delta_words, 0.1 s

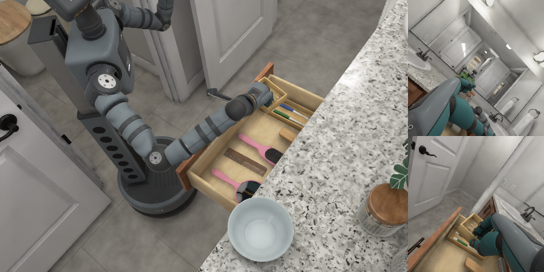R 51 921 703, 9 95 29, 58 -29 76, 0, tips 17 42 124, 21 57 126, 3 53 125, -13 48 122, -28 51 110. L -153 633 950, -11 -4 -99, -96 28 10, 96, tips 15 12 123, 21 -106 124, 4 -106 125, -13 -107 122, -28 -104 102. Camera 1158, -11 84 53, 99 14 0

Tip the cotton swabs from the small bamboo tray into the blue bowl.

R left 5 up 50 near 11 tipaway 1 cw 8t501535481i498476488m501491495r502496498l500500500 L right 0 tipaway 0
